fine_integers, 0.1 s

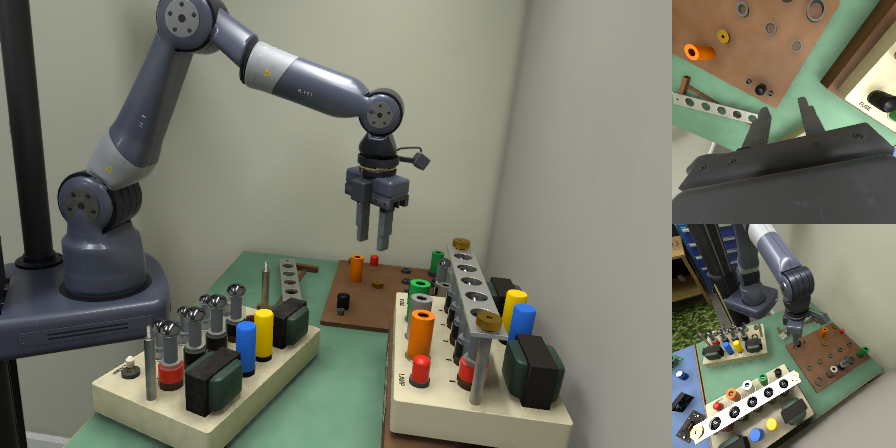R 486 -272 979, 6 6 -100, 23 -97 -4, 41. Base. Camera 33 -991 1255, 44 85 -29, 89 -44 7
48595,-27177,97867,-30697,-3598,-1037,4134,0,0,0

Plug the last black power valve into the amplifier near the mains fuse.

53997,-26146,97418,-30364,-5880,-1365,4134,15,16,0
